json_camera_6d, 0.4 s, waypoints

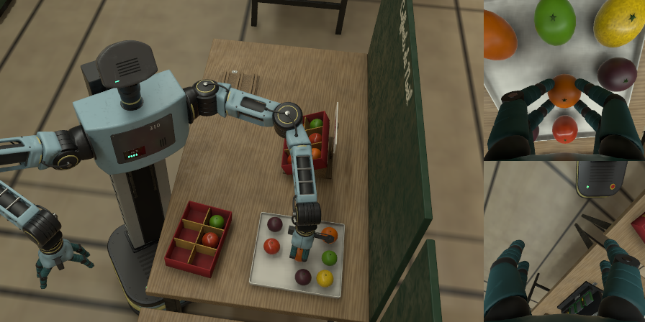R -485 297 1466, -1 61 79, 88 -36 30, 112, tips 19 -66 131, 19 66 131, -19 66 131, -19 -66 131. L 190 289 1723, -1 61 79, -29 75 -59, 28, tips 19 22 130, 19 -22 130, -19 -23 131, -19 23 131. Base. Camera 1581, 1 -62 -79
{"right": {"position": [-0.485, 0.297, 1.466], "rotation": [-0.468, -0.700, 0.539, 0.883, -0.364, 0.295], "gripper": 0.112, "thumb": [0.019, -0.066, 0.131], "index": [0.019, 0.066, 0.131], "middle": [-0.019, 0.066, 0.131], "ring": [-0.019, -0.066, 0.131]}, "left": {"position": [0.190, 0.289, 1.723], "rotation": [0.957, 0.233, -0.172, -0.289, 0.754, -0.590], "gripper": 0.028, "thumb": [0.019, 0.022, 0.130], "index": [0.019, -0.022, 0.130], "middle": [-0.019, -0.023, 0.131], "ring": [-0.019, 0.023, 0.131]}, "base": [0.000, 0.000, 0.000]}

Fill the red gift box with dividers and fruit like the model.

{"right": {"position": [-0.485, 0.297, 1.466], "rotation": [-0.468, -0.700, 0.540, 0.883, -0.364, 0.295], "gripper": 0.112, "thumb": [0.019, -0.066, 0.131], "index": [0.019, 0.066, 0.131], "middle": [-0.019, 0.066, 0.131], "ring": [-0.019, -0.066, 0.131]}, "left": {"position": [0.189, 0.287, 1.719], "rotation": [0.957, 0.233, -0.172, -0.289, 0.753, -0.591], "gripper": 0.013, "thumb": [0.019, 0.017, 0.129], "index": [0.019, -0.013, 0.128], "middle": [-0.019, -0.012, 0.127], "ring": [-0.019, 0.013, 0.127]}, "base": [0.000, 0.000, 0.000]}
